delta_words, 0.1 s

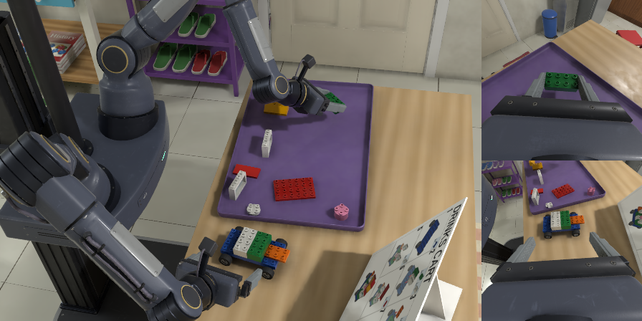R -91 973 688, 33 57 75, 92 0 -40, 110. L 169 1025 1234, 72 56 41, 49 0 -87, 63. Base. Camera 1093, -5 71 71, 100 7 0

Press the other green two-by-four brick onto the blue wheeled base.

R right 0 L left 28 up 11 near 45 cw 6 close 10 B500500500
